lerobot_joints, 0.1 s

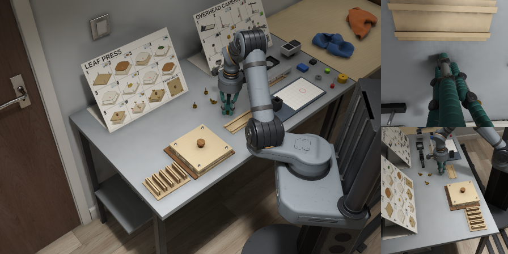R joints 9 64 39 102 -12 45 96, 328 -390 816, 0 -1 -100, 0 100 -1, 17. Torso joints 692. Base. Camera 376 953 2057, 6 -70 -71, -100 -9 1
{"j1.pos": 8.9, "j2.pos": 63.6, "j3.pos": 38.8, "j4.pos": 102.4, "j5.pos": -12.3, "j6.pos": 44.7, "j7.pos": 96.2, "grip.pos": 14, "t1.pos": 691.6, "forward.pos": 0.0, "left.pos": 0.0, "turn_left.pos": 0.0}

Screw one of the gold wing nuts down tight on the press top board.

{"j1.pos": 9.5, "j2.pos": 62.9, "j3.pos": 36.3, "j4.pos": 102.4, "j5.pos": -13.0, "j6.pos": 47.6, "j7.pos": 94.0, "grip.pos": 7, "t1.pos": 691.6, "forward.pos": -0.1, "left.pos": 0.0, "turn_left.pos": 0.0}
